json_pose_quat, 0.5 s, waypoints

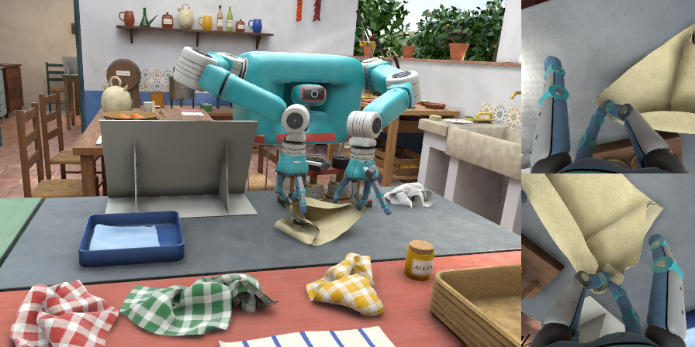R 465 -199 81, -1 0 -100, 6 -100 0, 0, tips 0 -5 121, 75 0 122, 0 8 122, -75 0 122. L 527 -26 72, 7 1 -100, 46 -89 3, 0, tips 0 0 123, 82 0 119, 0 -8 125, -76 0 122. Base. Camera 1489 -644 452, -91 32 -26, 32 95 4
{"right": {"position": [0.465, -0.199, 0.081], "rotation": [0.001, 1.000, 0.029, -0.005], "gripper": 0.000, "thumb": [0.000, -0.005, 0.121], "index": [0.075, 0.000, 0.122], "middle": [0.000, 0.008, 0.122], "ring": [-0.075, 0.000, 0.122]}, "left": {"position": [0.527, -0.026, 0.072], "rotation": [0.006, 0.971, 0.236, 0.037], "gripper": 0.000, "thumb": [0.000, 0.000, 0.123], "index": [0.082, 0.000, 0.119], "middle": [0.000, -0.008, 0.125], "ring": [-0.076, 0.000, 0.122]}, "base": [0.000, 0.000, 0.000]}

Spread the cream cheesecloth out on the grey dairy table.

{"right": {"position": [0.471, -0.198, 0.098], "rotation": [-0.003, 0.999, -0.047, 0.002], "thumb": [0.000, 0.020, 0.101], "middle": [0.000, -0.028, 0.088]}, "left": {"position": [0.530, -0.017, 0.093], "rotation": [0.013, 0.960, 0.279, 0.039], "thumb": [0.000, -0.030, 0.096], "index": [0.085, 0.000, 0.117], "middle": [0.000, 0.034, 0.081]}}
